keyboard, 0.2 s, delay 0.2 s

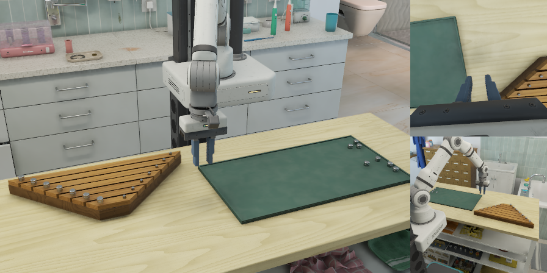R -2 627 1119, -1 100 0, -94 -1 -35, 26. Base. Camera 746, 0 45 89, 100 -1 0

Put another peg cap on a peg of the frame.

> d46 w17
